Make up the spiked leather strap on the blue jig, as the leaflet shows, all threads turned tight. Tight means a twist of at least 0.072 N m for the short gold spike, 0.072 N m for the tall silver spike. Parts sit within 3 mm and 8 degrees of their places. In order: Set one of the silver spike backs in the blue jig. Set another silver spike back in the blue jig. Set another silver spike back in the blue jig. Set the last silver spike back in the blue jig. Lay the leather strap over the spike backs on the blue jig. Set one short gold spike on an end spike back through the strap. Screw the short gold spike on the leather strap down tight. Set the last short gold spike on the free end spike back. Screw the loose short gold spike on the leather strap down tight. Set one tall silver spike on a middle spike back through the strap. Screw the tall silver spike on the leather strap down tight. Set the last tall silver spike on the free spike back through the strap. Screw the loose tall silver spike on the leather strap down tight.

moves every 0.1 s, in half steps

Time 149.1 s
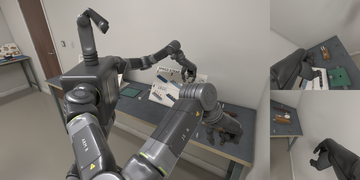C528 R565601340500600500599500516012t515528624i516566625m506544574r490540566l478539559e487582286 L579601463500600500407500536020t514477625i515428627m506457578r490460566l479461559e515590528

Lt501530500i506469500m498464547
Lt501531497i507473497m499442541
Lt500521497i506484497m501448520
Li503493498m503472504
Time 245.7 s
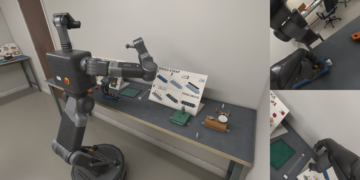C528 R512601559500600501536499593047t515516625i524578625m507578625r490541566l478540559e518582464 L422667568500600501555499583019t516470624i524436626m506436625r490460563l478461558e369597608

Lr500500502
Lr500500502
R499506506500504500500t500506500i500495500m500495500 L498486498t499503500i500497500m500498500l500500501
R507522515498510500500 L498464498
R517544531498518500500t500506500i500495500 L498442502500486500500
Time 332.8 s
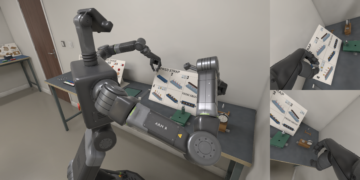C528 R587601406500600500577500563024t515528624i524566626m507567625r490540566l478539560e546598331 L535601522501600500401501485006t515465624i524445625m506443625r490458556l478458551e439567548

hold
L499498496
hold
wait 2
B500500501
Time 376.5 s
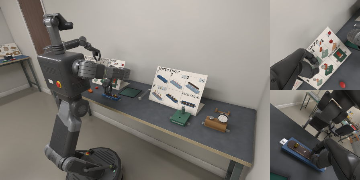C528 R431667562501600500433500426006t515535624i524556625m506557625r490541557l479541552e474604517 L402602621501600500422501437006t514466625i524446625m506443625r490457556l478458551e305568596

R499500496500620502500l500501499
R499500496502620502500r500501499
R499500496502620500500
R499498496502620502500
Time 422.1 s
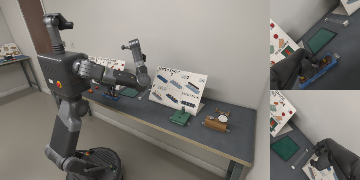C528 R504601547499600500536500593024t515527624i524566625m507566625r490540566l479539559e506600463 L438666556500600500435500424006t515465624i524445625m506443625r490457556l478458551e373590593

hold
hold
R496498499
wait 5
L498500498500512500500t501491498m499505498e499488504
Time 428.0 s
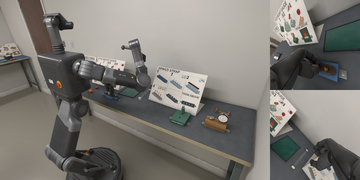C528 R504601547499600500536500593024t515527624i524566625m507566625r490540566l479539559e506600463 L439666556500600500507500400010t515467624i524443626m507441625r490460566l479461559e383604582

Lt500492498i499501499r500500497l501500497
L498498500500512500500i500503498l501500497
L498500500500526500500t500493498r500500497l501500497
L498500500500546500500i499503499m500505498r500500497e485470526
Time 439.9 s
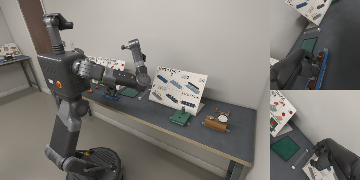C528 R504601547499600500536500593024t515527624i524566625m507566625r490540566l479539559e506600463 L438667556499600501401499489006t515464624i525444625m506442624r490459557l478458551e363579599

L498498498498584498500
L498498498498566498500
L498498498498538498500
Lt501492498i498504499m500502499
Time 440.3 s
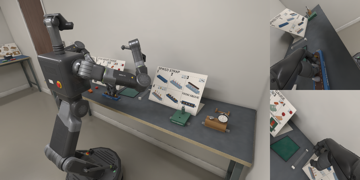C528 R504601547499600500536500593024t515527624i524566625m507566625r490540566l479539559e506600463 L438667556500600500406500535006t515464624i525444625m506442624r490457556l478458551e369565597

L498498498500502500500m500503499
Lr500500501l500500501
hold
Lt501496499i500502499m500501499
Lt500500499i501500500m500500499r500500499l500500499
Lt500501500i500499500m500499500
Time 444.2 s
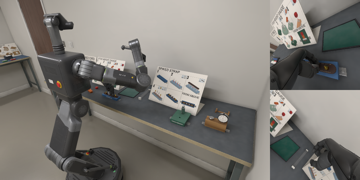C528 R504601547499600500536500593024t515527624i524566625m507566625r490540566l479539559e506600463 L438666556500600501498501400006t515464624i524444626m506442625r490460563l479461557e381606583

L498498500500524500500r500500497
L498500500500546500500r500500497e483470526
L498500498500564500500r500500497l500500498
L498498500498582500500t501492497i498505498m500504499
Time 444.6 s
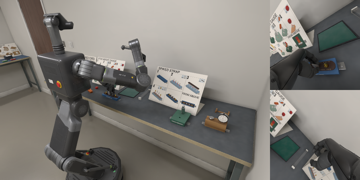C528 R504601547499600500536500593024t515527624i524566625m507566625r490540566l479539559e506600463 L439666556500600501471501404006t516464624i524444626m506442624r491461559l479461554e378602587

L498498498498594500500t500493498i499504499m500503500r499499498l500499499e451444550
L496498499500600500500l500499499
L496498499500602498500t500491498m500503499l500499499e444436543
L498500498498602500500t500490497i498505498r500498499l500499499
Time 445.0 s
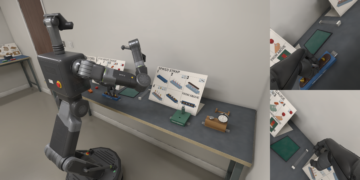C528 R504601547499600500536500593024t515527624i524566625m507566625r490540566l479539559e506600463 L438666556499600501419500441006t516464624i524444626m506443625r490460558l479460552e368591596

L498500498498602500500m500504498e457428530
L498500498498602500500l500499499
L498498498498600498500r500499499e504408507
L497498497498586498500
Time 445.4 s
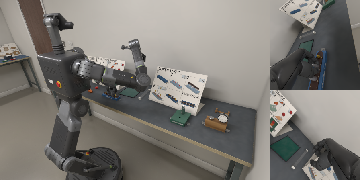C528 R504601547499600500536500593024t515527624i524566625m507566625r490540566l479539559e506600463 L438667556499600501400499505006t515464624i523444626m506443625r490458557l478459551e363576600

L497498497498568500500
L498498498498538500500
Lt500492498m500503499r500499500
Lt500493498i500504499m500502499
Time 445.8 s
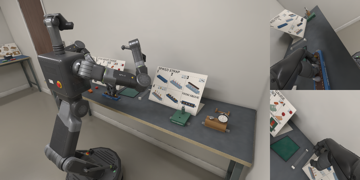C528 R504601547499600500536500593024t515527624i524566625m507566625r490540566l479539559e506600463 L438667556499600500407499536006t515464624i523444625m506443625r490457556l478459551e369564597

Ll500500501
Lr500500501
Lt500496499i499502499m500501499
Lt500501500i499500500m500501500r500500499l500500499
Li499499500m500499500r500500499l500500499
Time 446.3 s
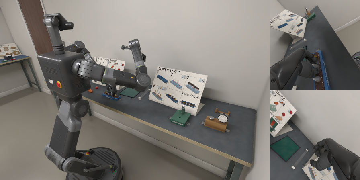C528 R504601547499600500536500593024t515527624i524566625m507566625r490540566l479539559e506600463 L438667556499600500406499535008t515466624i524444626m506442625r490457556l478459551e369564597

L498498498500498500500t500502500i500498500m500498500
L498498498500492500500t500502500i500497500m500497500
L498496498500484500500t500502500i500497500m500497500
L498496498500468500500t500505500i500492500m500494500r500500503l501501503
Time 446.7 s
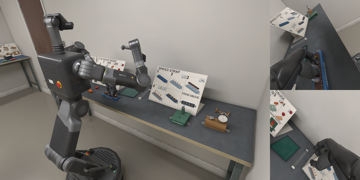C528 R504601547499600500536500593024t515527624i524566625m507566625r490540566l479539559e506600463 L438666555499600500404499529014t515468625i524441626m506439625r490457556l478459551e368566598

L498496500502448498500t500504500r500501504
L496498501502428498500r500503505l501502506e463584510
L498498502502412498500r500502505
L500496500500402500500r499500504l500500503e513580485
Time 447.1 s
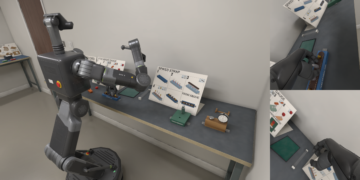C528 R504601547499600500536500593024t515527624i524566625m507566625r490540566l479539559e506600463 L438666556500600500402500480022t515472625i524434626m506434625r490460563l479461557e361581600

L500498500500396500500r499499503l500500502
L500498500502396500500r500500502l500500502e553568464
L500498498502396500500
L500498498502396500500r500501501e565560449
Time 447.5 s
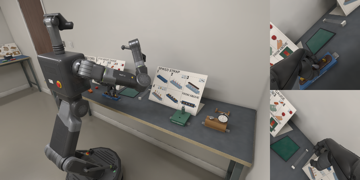C528 R504601547499600500536500593024t515527624i524566625m507566625r490540566l479539559e506600463 L438666556500600499438499422023t515472625i524434626m506434625r490459565l478461559e369595594

L498500498502396500500
L498498500502406500500r500500501e554552445
L498498498502422502500
L498498498502448502500
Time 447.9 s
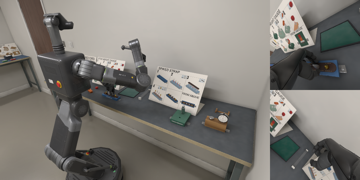C528 R504601547499600500536500593024t515527624i524566625m507566625r490540566l479539559e506600463 L438666556500600500492500400023t515472625i524434626m506434625r490460566l478461559e379606584

L498500498500474500500
hold
L498498500
hold
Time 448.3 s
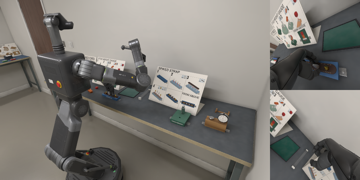C528 R504601547499600500536500593024t515527624i524566625m507566625r490540566l479539559e506600463 L438666556500600500499500400023t515472625i524434626m506434625r490460566l478461559e380608582

Lt500497500i500504500m500502501
Lt500494500i500506500m500504501
Li500506500m500505500
Lt500495500i500506500m500506500
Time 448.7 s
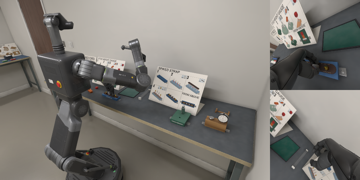C528 R504601547499600500536500593024t515527624i524566625m507566625r490540566l479539559e506600463 L439666556500600500498500400012t515467625i524440626m506439626r490460566l478461559e380608582

Lt500495500i500506500m500506500
Lt500495500i500507500m500505500
Lt500497499i499503499m500502499
Lt501493497i499504498m500503498r500500499l501500499
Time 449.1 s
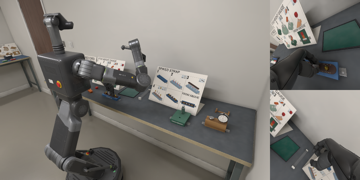C528 R504601547499600500536500593024t515527624i524566625m507566625r490540566l479539559e506600463 L439666556500600500498500400008t515466625i524444626m506442626r490460566l478461559e380608582

Lt501489496i498505497m500505497r500500497l501500497
hold
L498498498500502500500r500500497
L498498498500512500500r500500497l501500498
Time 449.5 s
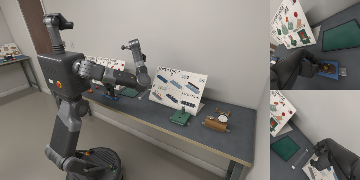C528 R504601547499600500536500593024t515527624i524566625m507566625r490540566l479539559e506600463 L439666556500600500497500400007t515465624i524444625m506442625r490460562l479461556e380608582

L498498500500524500500l501500498
L496500501500544500500r500500497l500500498e485472526
L496500499500562500500l500500498
L496500499500582500500r500499497l500500498
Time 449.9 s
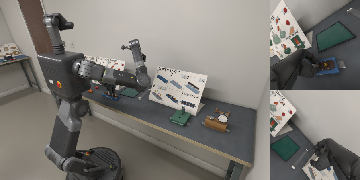C528 R504601547499600500536500593024t515527624i524566625m507566625r490540566l479539559e506600463 L438666556500600500466500406007t516465624i524444625m506442625r490460559l479461554e377603587

L498500498500594500500e451444550
L496500499500602500500r500499498l500499498
L496498499500602500500e444434545
L496500499498602500500
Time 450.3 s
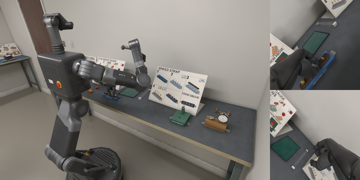C528 R504601547499600500536500593024t515527624i524566625m507566625r490540566l479539559e506600463 L438666556499600501415500448006t516464624i523444625m506442625r490459557l479460552e367592596

L498500498498604500500t499490497i499504499r499499499l500499499e459426529
L498500498498604500500
L498500498498600500500e510406506
L498498498498584498500
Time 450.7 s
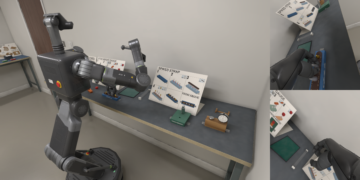C528 R504601547499600500536500593024t515527624i524566625m507566625r490540566l479539559e506600463 L438667556499600501401499513006t515464624i523444626m506442625r490458556l478459551e363576600

L498498498498566498500
L498498498498538498500
hold
L500498498500502500500
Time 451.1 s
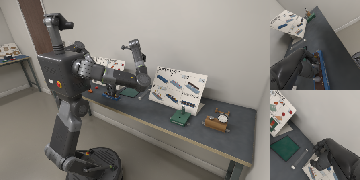C528 R504601547499600500536500593024t515527624i524566625m507566625r490540566l479539559e506600463 L438667556500600500407500536006t515465624i523444626m506442625r490458556l478459551e368566598

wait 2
Lt500495499i500502499m500502499
Lt500499500i500501500m500501500
L498498498500498500500t500501500i500499500m500499500
L498498498500496500500t500501500i500498500m500498500
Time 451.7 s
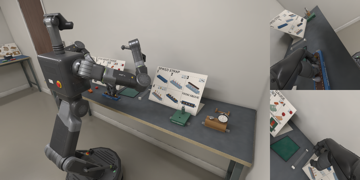C528 R504601547499600500536500593024t515527624i524566625m507566625r490540566l479539559e506600463 L438666556499600500406499535009t515466625i524444626m506442626r490458556l478459551e368565598

L498498500500488500500t500502500i500497500m500497500
L498498500500478500500t500502500i500496500m500497500
L498498498500458500500t500506499i500492500m500495500r500501504l500500502
L498496498500438498500t500504500l500501503e461580511
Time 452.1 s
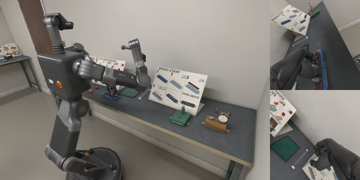C528 R504601547499600500536500593024t515527624i524566625m507566625r490540566l479539559e506600463 L438666555499600500402499521016t515469625i524439626m506437625r490458557l478459551e364571599

L496496501500418498500r500503504l501502506
L498496500502406498500r500501505l500501504e498586490
L498498500502398500500l500500503
L502498498502396500500r500499503l500500502e548572467
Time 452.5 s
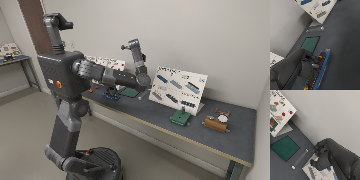C528 R504601547499600500536500593024t515527624i524566625m507566625r490540566l479539559e506600463 L438666556500600500407499462022t515472625i524435626m506435625r490460563l478460557e362588598

L500498498502398500500r500500502
L500498498502398500500r500500502l501500502e562562454
L498500500502398500500
L498500498502398500500l501500501e559558444
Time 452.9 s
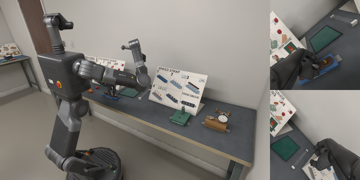C528 R504601547499600500536500593024t515527624i524566625m507566625r490540566l479539559e506600463 L438666556500600500453500412022t515472625i524435626m506435625r490460566l479460559e373601590

L498498498502414500500
L500498498500434500500
L498498498500462502500
L498500498
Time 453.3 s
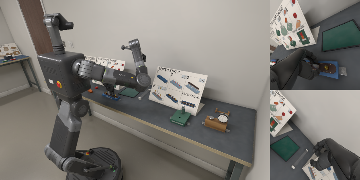C528 R504601547499600500536500593024t515527624i524566625m507566625r490540566l479539559e506600463 L438666556500600500497500400022t515472625i524435626m506435625r490460566l479460559e379609582

hold
hold
hold
Lt500493500i500506500m500505500
hold
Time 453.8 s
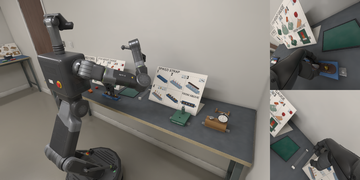C528 R504601547499600500536500593024t515527624i524566625m507566625r490540566l479539559e506600463 L438666556500600500498500400020t515471625i524436626m506436625r490460566l479460559e380609582

Lt500494500i500506500m500505500
Lt500494500i500506500m500506500
Lt500494500i500506500
Lt500498499i500503499m500501499
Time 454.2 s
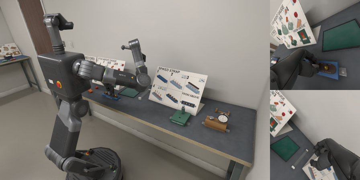C528 R504601547499600500536500593024t515527624i524566625m507566625r490540566l479539559e506600463 L439666556500600500498500400008t515465626i524443626m506441626r490460566l479460559e380609582

Lt501493497i499503498m500502498r500500499
Lt501489496i499504498m500505497r500500497l500500498
L498498500500506500500
L498498500500518498500t501492498i499504499m500504499r500500497l500500497
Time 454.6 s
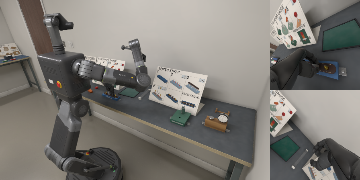C528 R504601547499600500536500593024t515527624i524566625m507566625r490540566l479539559e506600463 L438666556499600500497500400007t515464625i524443626m507442625r490460564l479460558e380609582

L498498500500534498500r500500497e486476521
L498498500500552500500l501500498
L498500500500572500500r500500497l501499498
L498500498500590500500e455448549
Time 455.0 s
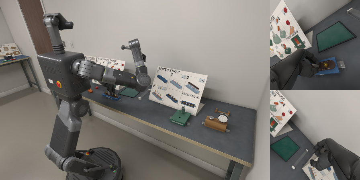C528 R504601547499600500536500593024t515527624i524566625m507566625r490540566l479539559e506600463 L439666556500600500465500406007t515464625i524443626m507442626r490460561l479460555e375603587

L496500499500598500500t501491497m499504498r500499497l500500498
L496500499500602500500t501489497l500500498e443436549
L496500499498604500500t501489496i499505498m500505498r500499498l500500498
L498498498498604500500m500504498r500499498l500499498e450430535
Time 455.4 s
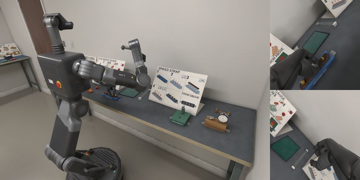C528 R504601547499600500536500593024t515527624i524566625m507566625r490540566l479539559e506600463 L438667556499600501415500448006t515464625i524443626m506442625r490459558l479460553e365592596

L498498498498604500500
L498500498498602500500r500499499l500499499e491410516
R498498498 L497498497498594498500
L497498497498576498500
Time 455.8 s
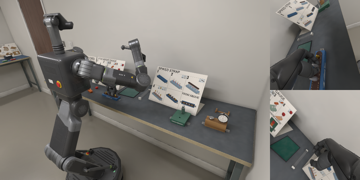C528 R504601547499600500536500593024t515527624i524566625m507566625r490540566l479539559e506600463 L438667556499600501401499513006t515464624i524443625m506442625r490458556l478458551e362575600

L498498498498552498500t501490497r499498499
L498498498498526500500t501491498i499504499
hold
Lt500493498i499503499m500503499
